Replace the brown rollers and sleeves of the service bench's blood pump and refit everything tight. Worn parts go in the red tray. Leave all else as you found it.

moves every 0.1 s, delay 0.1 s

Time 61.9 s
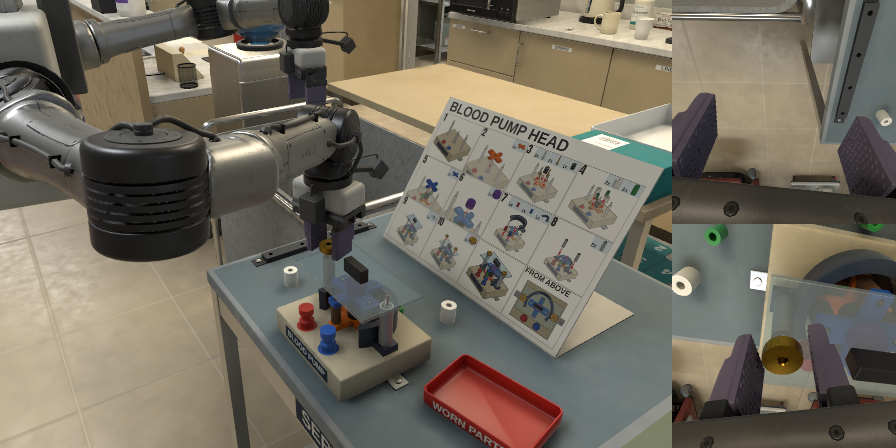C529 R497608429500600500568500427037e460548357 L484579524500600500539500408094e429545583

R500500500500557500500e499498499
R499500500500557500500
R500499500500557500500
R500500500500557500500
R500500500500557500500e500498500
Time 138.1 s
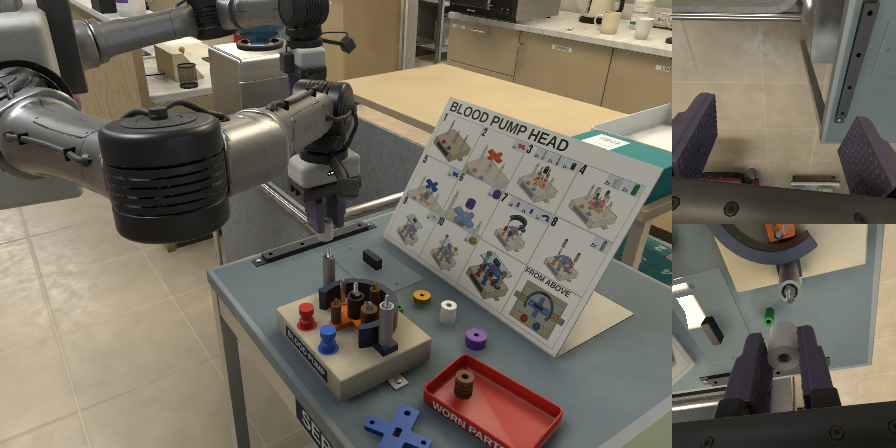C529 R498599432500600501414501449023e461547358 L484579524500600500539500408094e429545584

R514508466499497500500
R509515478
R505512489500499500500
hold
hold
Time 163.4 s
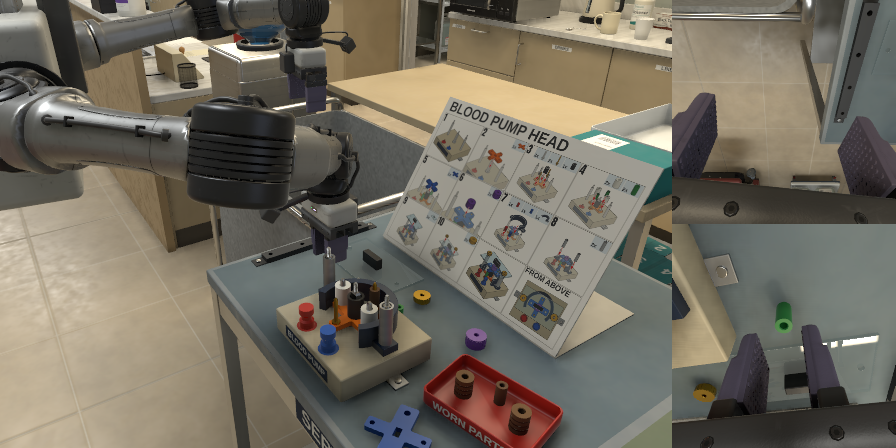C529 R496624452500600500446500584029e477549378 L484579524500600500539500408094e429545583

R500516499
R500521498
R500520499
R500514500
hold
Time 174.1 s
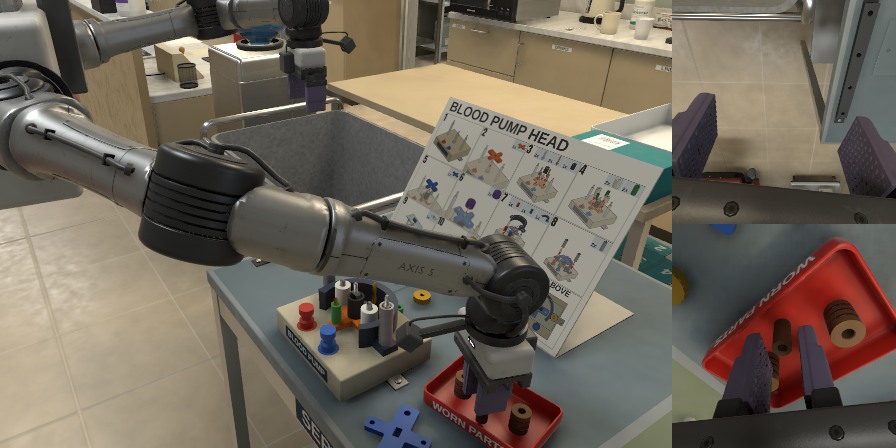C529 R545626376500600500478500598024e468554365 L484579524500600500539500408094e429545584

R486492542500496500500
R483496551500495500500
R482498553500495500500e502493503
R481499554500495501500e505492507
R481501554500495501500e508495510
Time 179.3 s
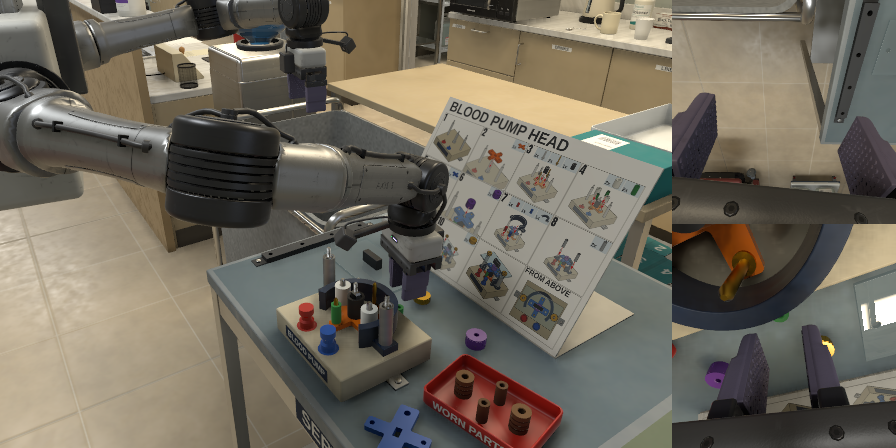C529 R527626427500600500462500592029e473550373 L484579524500600500539500408094e429545583

R500522500e503506504
R500517500
R501509500
hold
R500500500
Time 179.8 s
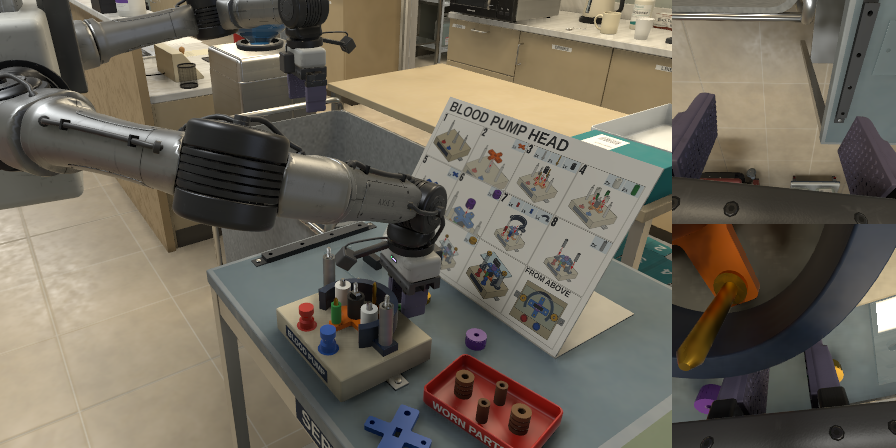C529 R527633427500600500462500592029e475553375 L484579524500600500539500408094e429545583

hold
R500497500
R500484500
R498469499500500500540
R491458496500500500540
R482455492500500500540
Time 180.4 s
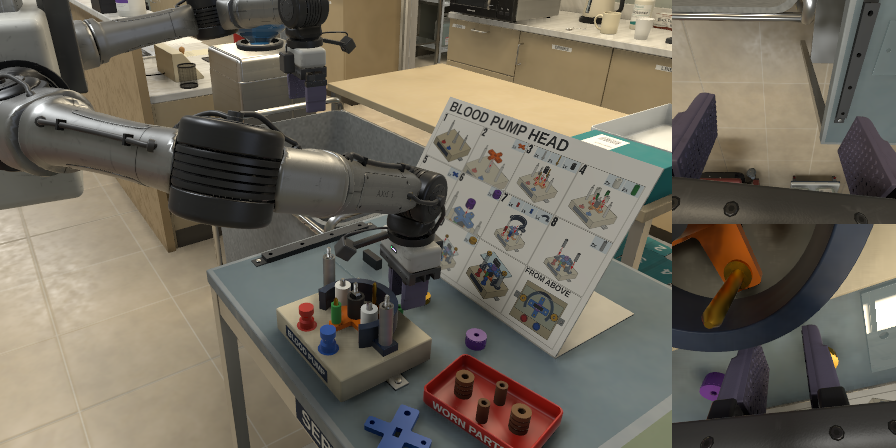C529 R526625427500600500462500592029e472549371 L485579524500600500539500408094e429545584

R474455489500500500540
R470457488500500500540e474490472
R472463489500500500540e476492476
R477470491500500501533
R487483495
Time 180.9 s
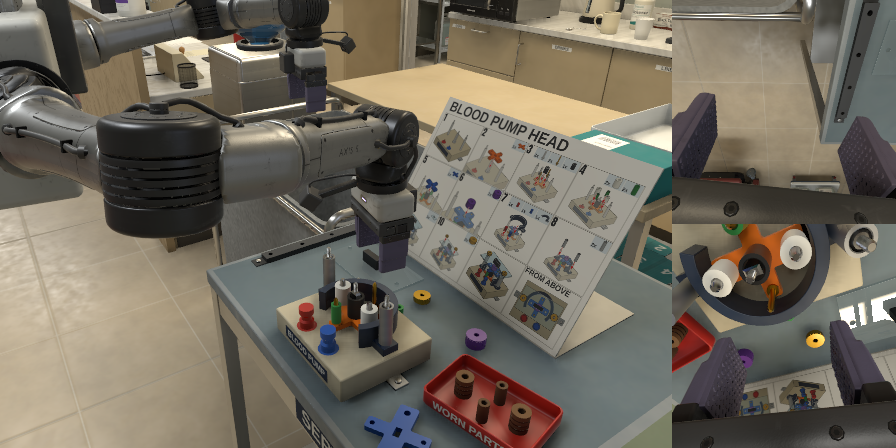C529 R513603421501600500462500592074e460545358 L484579524500600500539500408094e429545583

R496493498
R500500500
R500500500500500500500
R500501500500500500460
R504502502500500500460
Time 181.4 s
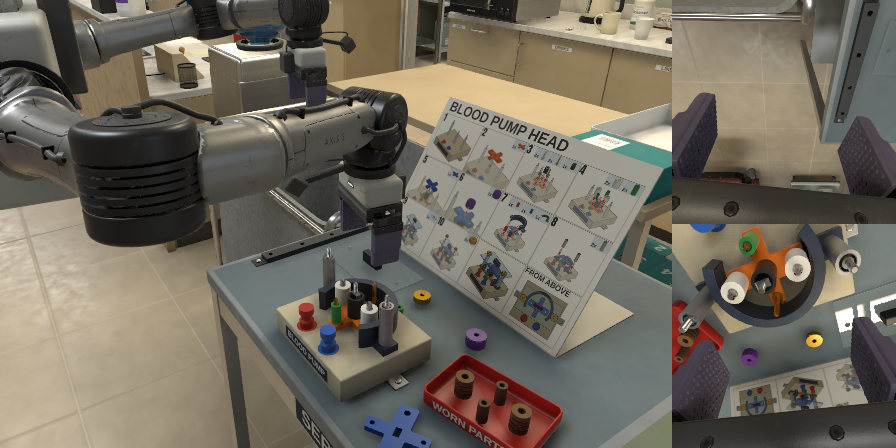C529 R511599420500600500462500592094e459545357 L484579524500600500539500408094e429545583

R510505504500500500460
R518518508500500500460
R523532510500500500460
R526540511500500500460
R525541511500500500467e522505525
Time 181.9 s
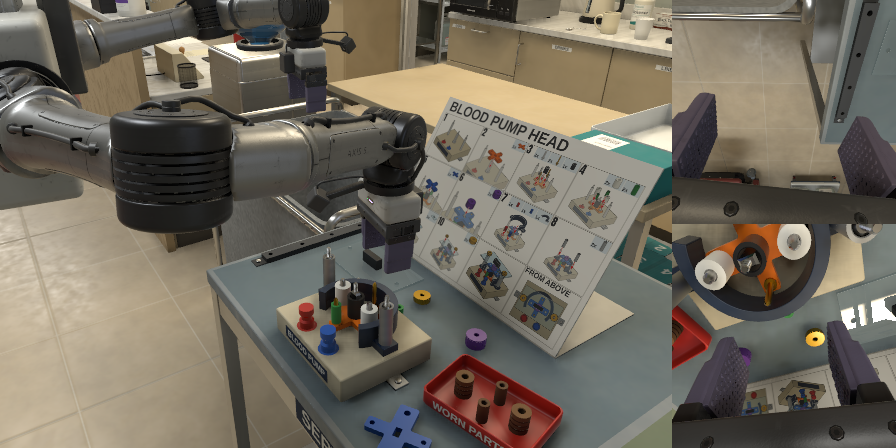C529 R520611424500600500462500592053e467546365 L484579524500600500539500408094e429545583

R521539509
R515532506500500499500
R508519503
R502507501
hold
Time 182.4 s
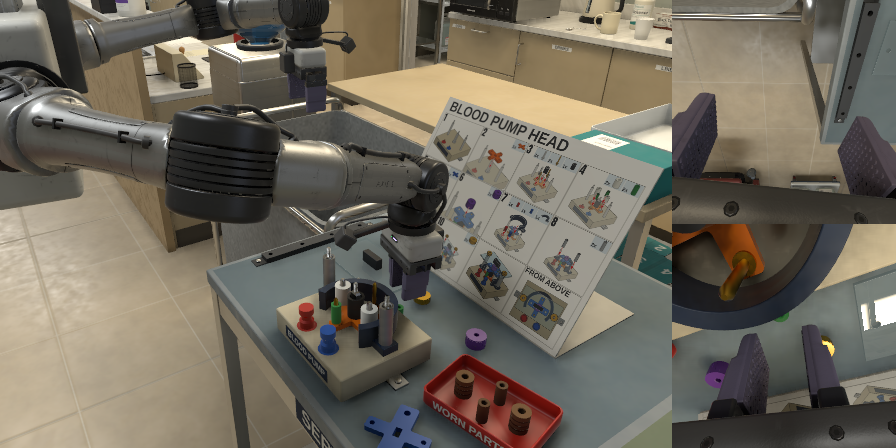C529 R527625427500600500462500592029e473549373 L484579524500600500539500408094e429545583

hold
R501510500
R501520499
R500522499
R500516500
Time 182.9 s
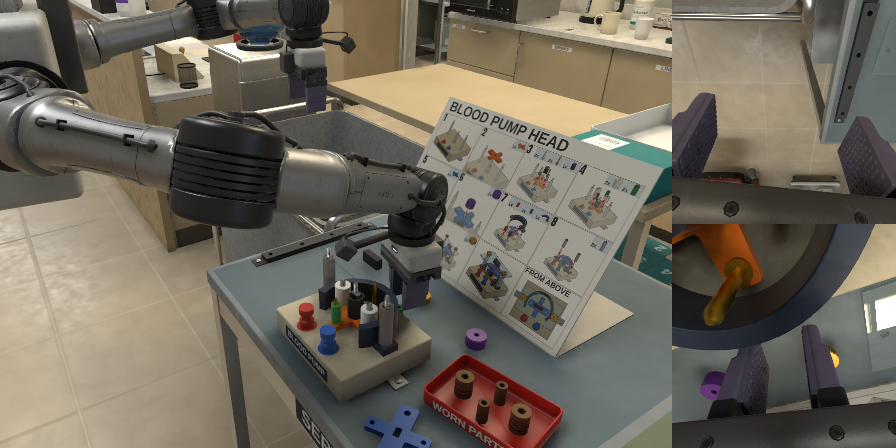C529 R527631427500600500462500592029e474552374 L484579524500600500539500408094e429545583

R500509500
hold
hold
hold
R500500500500500500471
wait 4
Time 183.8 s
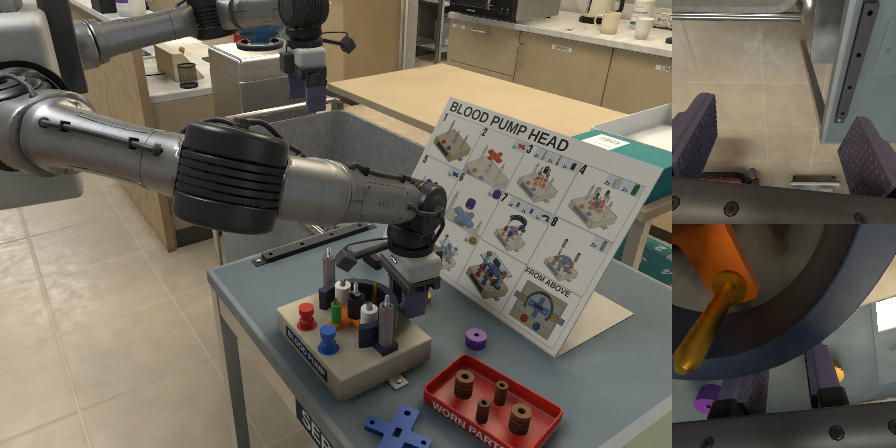C529 R527633427500600500462500592025e475553374 L484579524500600500539500408094e429545583

hold
hold
hold
R501498500
R502496501
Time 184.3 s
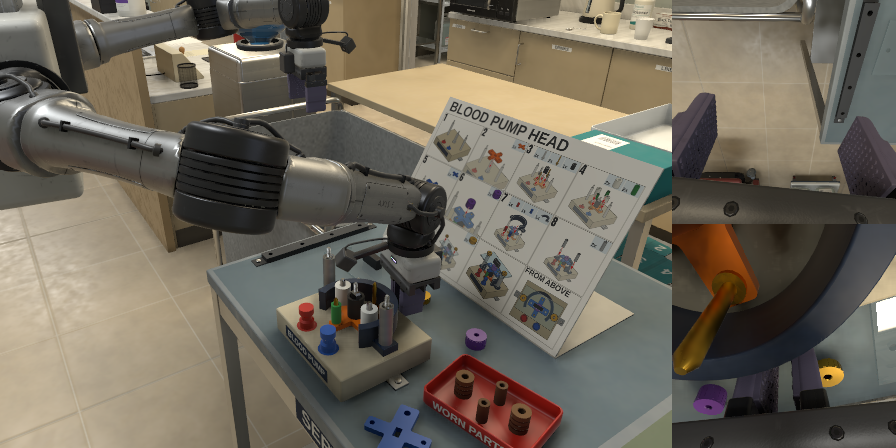C529 R527633427500600500462500592014e475553374 L484579524500600500539500408094e429545583

R502489501
R501478500500499500500
R496467497500496500500e492486490
R489460493500494500500e487484484
R483458490500492500500e483485480
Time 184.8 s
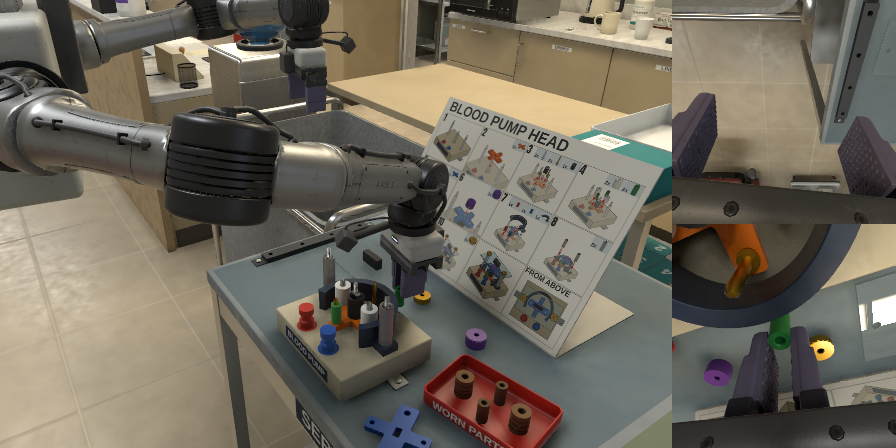C529 R526620426501600500457500590014e471548370 L485579524500600500539500408094e429545583

R480459489500492501500
R480465489500492501500
R483475490500494500500
R489487493500496500500
R495495497
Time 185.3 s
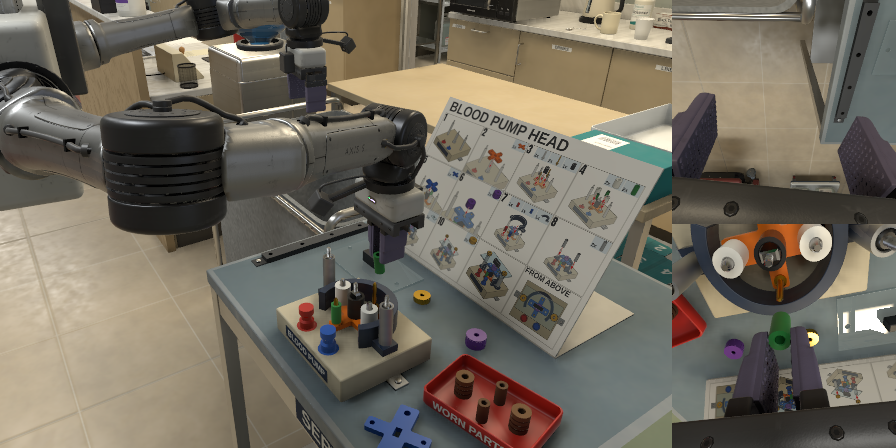C529 R517604421501600500447500585014e463545360 L484579524500600500539500408094e429545583

hold
hold
hold
R501509501
R503517501
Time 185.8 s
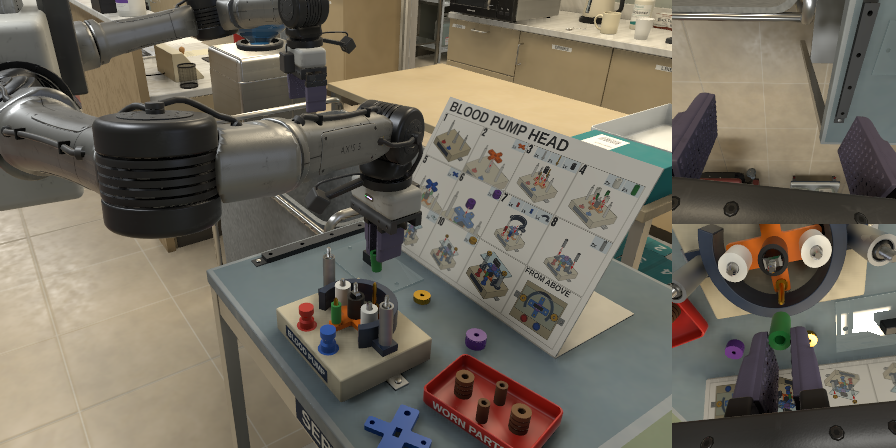C529 R517605421500600500446500584014e463545360 L484579524500600500539500408094e429545583

R502518501
R501513501
R500507500
hold
hold
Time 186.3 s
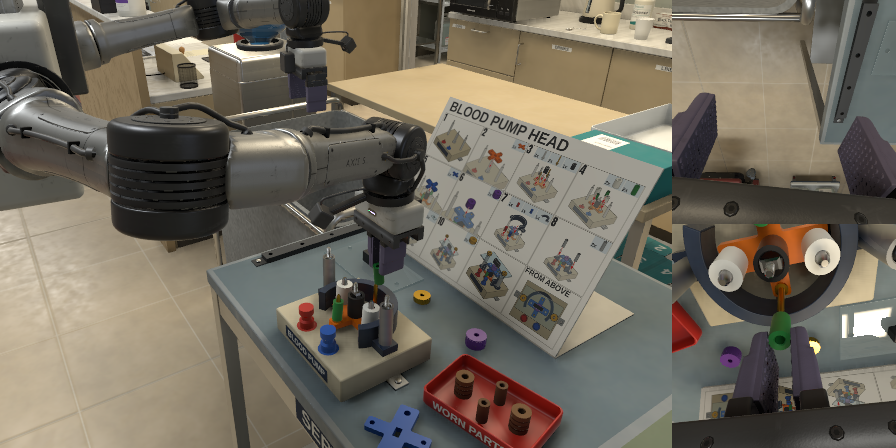C529 R518610421500600500446500584014e464547361 L485579524500600500539500408094e429545583

R498505500
R498503500
R498491500
R499480500
R500481500
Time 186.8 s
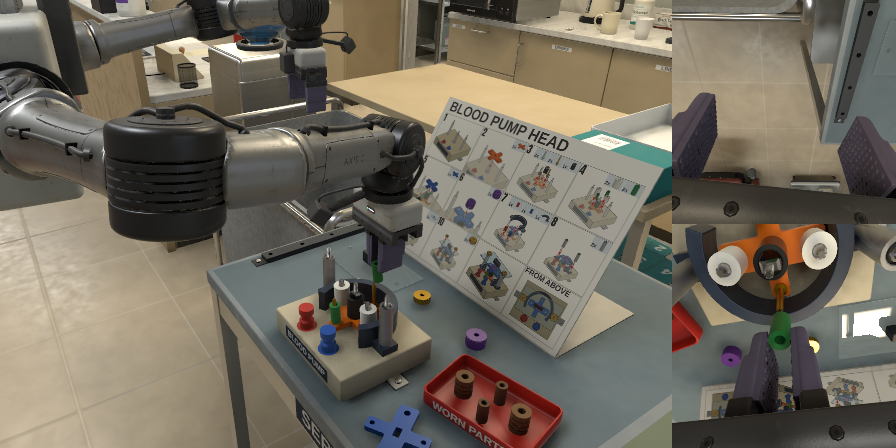C529 R517606421500600500446500584014e463546361 L484579524500600500539500408094e429545583

hold
hold
hold
hold
R500509499
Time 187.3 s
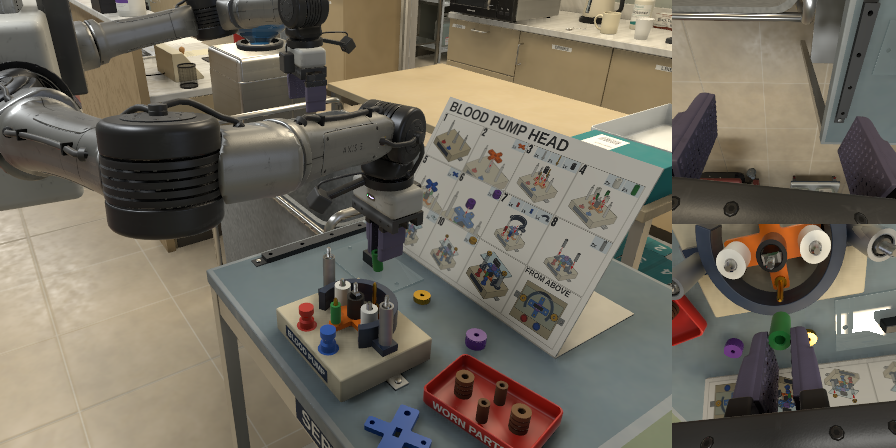C529 R517604421500600500446500584014e463545361 L484579524500600500539500408094e429545583

R500518499e502500502
R500519500e503500503
R500513500e502501502
R500508500e501504500
hold
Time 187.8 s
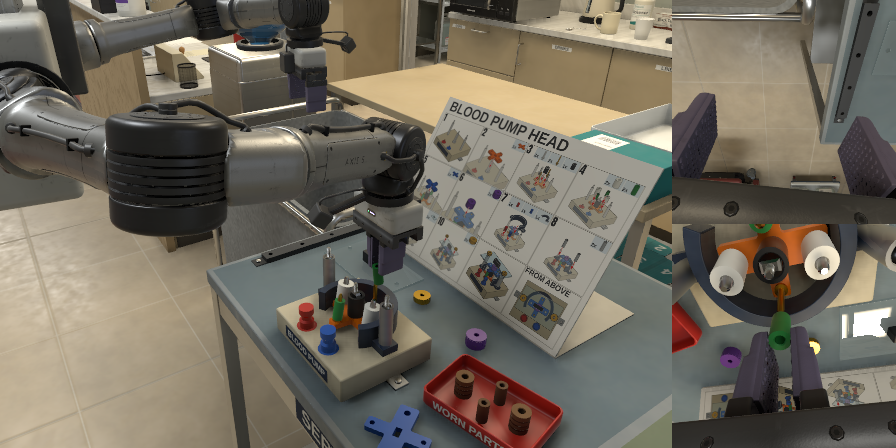C529 R518610421500600500446500584014e464546362 L485579524500600500539500408094e429545583

hold
hold
R498492499
R498480499
R499481500
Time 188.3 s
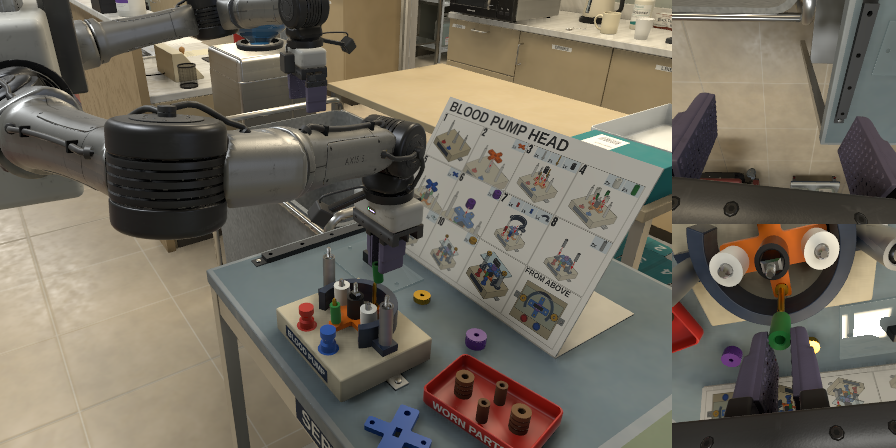C529 R517605421500600500446500584014e463546361 L484579524500600500539500408094e429545584

hold
R500499500
hold
R500501500
R501509500
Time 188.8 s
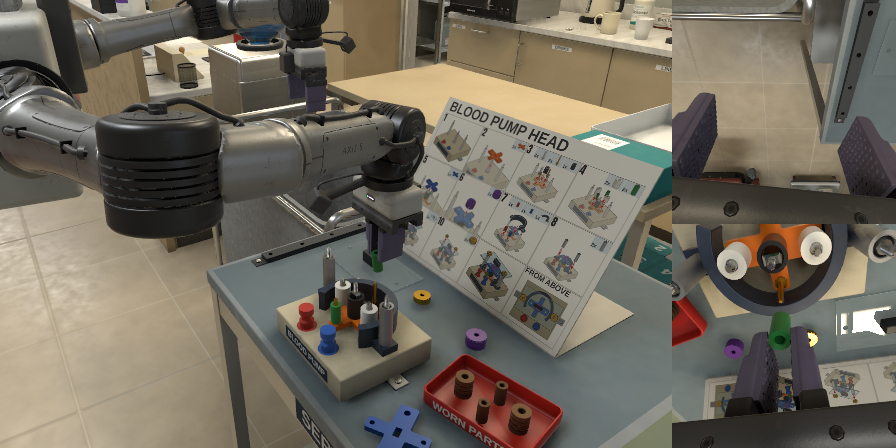C529 R517604421500600500446500584014e463545361 L484579524500600500539500408094e429545584

R501517501
R500519501
R500515500
hold
R499507500
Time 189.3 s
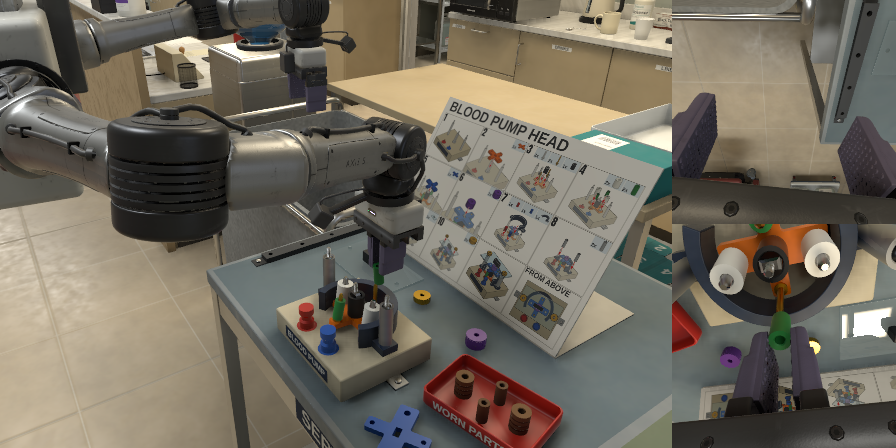C529 R518610421500600500446500584014e464547361 L485579524500600500539500408094e429544583

R497507500500500500500
hold
R498507500
R498498500
R498484500e497494498
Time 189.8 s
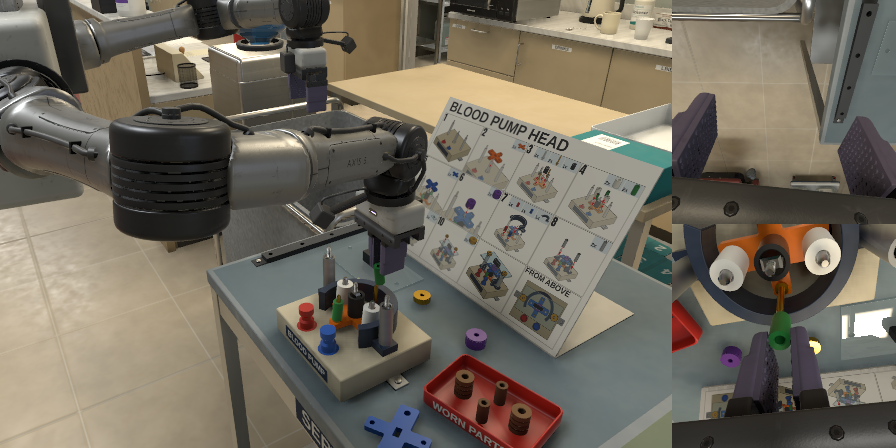C529 R518610421500600500446500584014e464547362 L485579524500600500539500408094e429545583

R499479500e497492498
R501486499e499494500
hold
hold
hold
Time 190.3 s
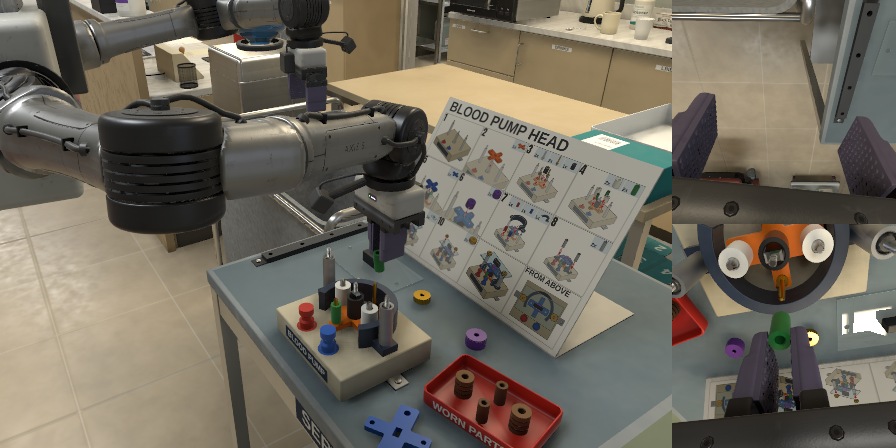C529 R517604421500600500446500584014e463545361 L484579524500600500539500408094e429545583

hold
R501509500
R501519500
R500520501
R500515500
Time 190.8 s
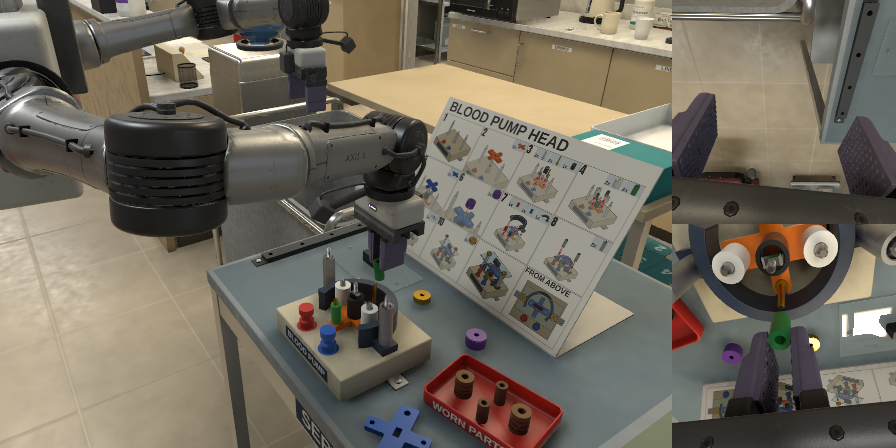C529 R518610421500600500446500584014e464546362 L484579524500600500539500408094e429545583

R500508499
R498508499
hold
hold
R498506499
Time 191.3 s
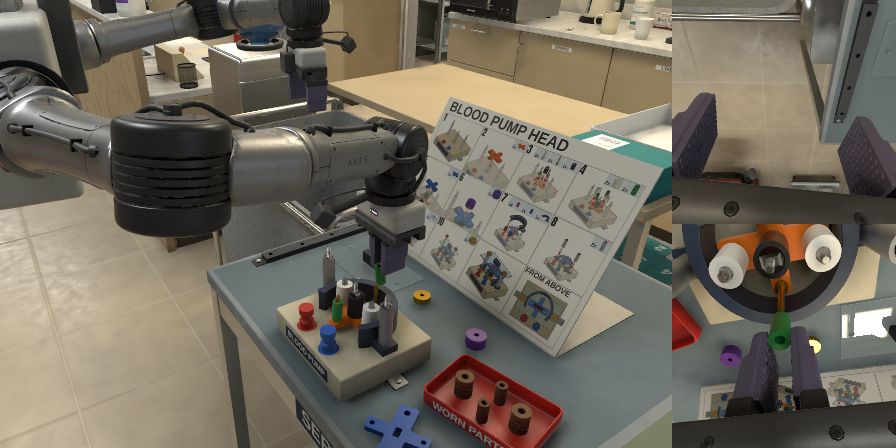C529 R518610421500600500446500584014e464546362 L485579524500600500539500408094e429545583

R498493499
R497480499
R499480500
hold
hold
